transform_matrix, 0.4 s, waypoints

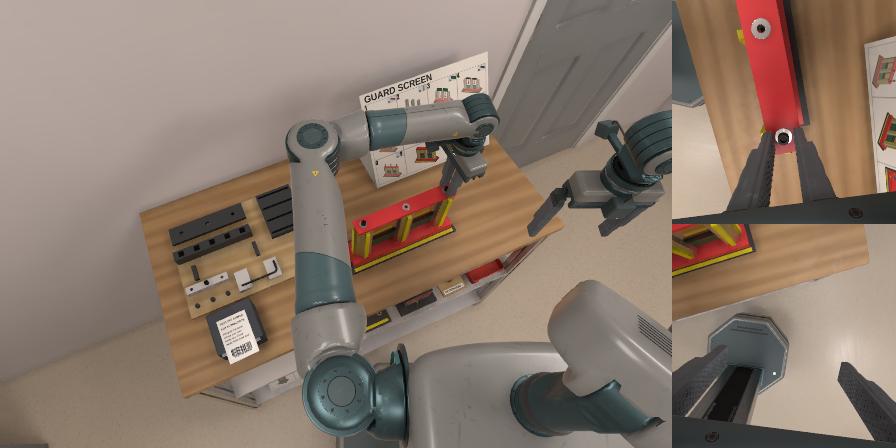R 380 -205 378, 0 0 -100, 0 -100 0, 128. L 589 -33 208, 0 1 -100, 93 37 0, 22. Base. Camera 25 229 1084, 46 3 -89, 1 -100 -3
right matrix: 1.000 -0.003 -0.004 0.380 -0.003 -1.000 0.003 -0.205 -0.004 -0.003 -1.000 0.378; gripper: 0.128
left matrix: -0.371 0.929 -0.002 0.589 0.929 0.371 0.007 -0.033 0.008 0.000 -1.000 0.208; gripper: 0.022
base: 0.000 0.000 0.000

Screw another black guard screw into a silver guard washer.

right matrix: 1.000 -0.003 -0.004 0.380 -0.003 -1.000 0.001 -0.205 -0.004 -0.001 -1.000 0.378
left matrix: -0.557 0.831 0.003 0.589 0.831 0.557 0.009 -0.033 0.005 0.007 -1.000 0.209
